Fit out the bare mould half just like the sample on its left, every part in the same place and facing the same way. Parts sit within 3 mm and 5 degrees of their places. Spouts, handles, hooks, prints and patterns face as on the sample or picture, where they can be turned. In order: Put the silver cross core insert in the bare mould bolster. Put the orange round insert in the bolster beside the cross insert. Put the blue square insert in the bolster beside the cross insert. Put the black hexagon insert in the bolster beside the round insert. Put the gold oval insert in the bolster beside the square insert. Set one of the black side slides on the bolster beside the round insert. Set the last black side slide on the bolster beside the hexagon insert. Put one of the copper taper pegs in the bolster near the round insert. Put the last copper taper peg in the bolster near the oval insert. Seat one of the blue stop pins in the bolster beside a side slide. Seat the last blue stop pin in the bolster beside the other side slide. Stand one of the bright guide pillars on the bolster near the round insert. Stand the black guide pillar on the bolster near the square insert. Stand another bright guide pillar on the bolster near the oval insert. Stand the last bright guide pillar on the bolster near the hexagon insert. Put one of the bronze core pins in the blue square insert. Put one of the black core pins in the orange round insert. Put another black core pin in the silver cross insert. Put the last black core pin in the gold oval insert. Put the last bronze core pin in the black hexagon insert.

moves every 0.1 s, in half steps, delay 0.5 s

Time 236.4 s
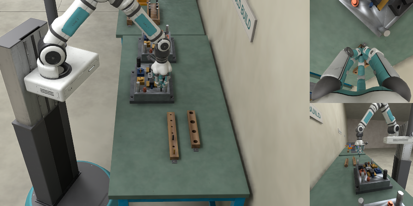C539 R510780638500600500597499477001t500491647i509498647m505507647r495507647l492497647e445642616

R471506592
R480518560
R489528528
R496520507
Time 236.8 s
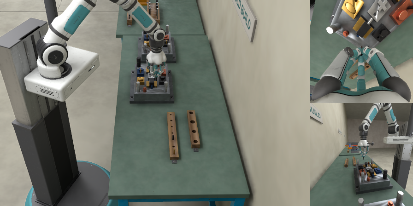C539 R504780661501600500597499477001t500491647i509498647m505507647r495507647l492497647e442644627

R498506501
R498498499
hold
hold
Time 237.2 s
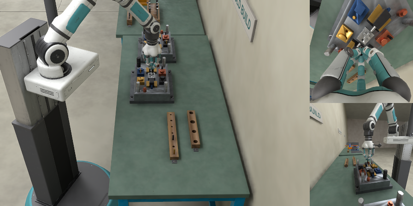C539 R499783678500600500597500477001t500491647i508498647m505507647r495507647l491497647e441648635

R499504498499500502500
R500512500
R500516500
R498514501
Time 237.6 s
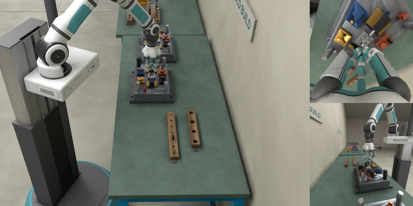C539 R499785679500600500597500477001t500491647i508498647m505507647r495507647l491497647e442648635

R498512499
R498510499
R498510499
R498508499
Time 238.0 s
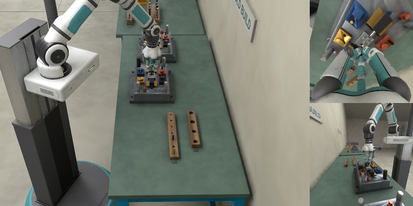C539 R499787679499600499597501477001t500491647i508498647m505507647r495507647l491497647e443650636

R498504499
hold
hold
R497508497
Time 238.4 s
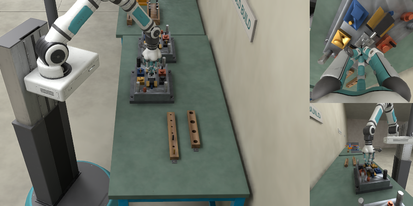C539 R499790679499600500597501477001t500491647i508498647m505507647r495507647l491497647e444652637

R495518497
R497524497i469504474m484474476r515478480l530509475
R497524497
hold
R495508497
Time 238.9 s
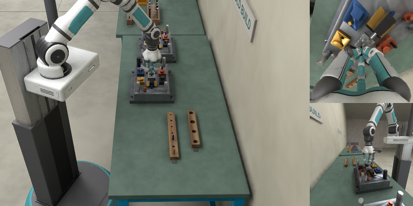C539 R499791679499600500597501477001t500491647i508498647m505507647r495507646l491497647e445653637

hold
hold
R497504497t500512493i483503489m491486490r508489491l517505489
R498498499t500501500i499500500m500499500r500499500l501500500
